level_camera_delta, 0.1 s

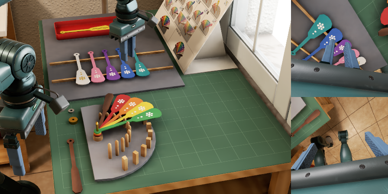R -228 611 684, 0 100 0, -15 0 -99, 110. L -52 708 1227, -1 100 1, -63 0 -77, 22. Base. Camera 808, 0 58 82, 100 0 0

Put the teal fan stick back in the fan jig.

R500500500 L504503537500519500500 B500500500
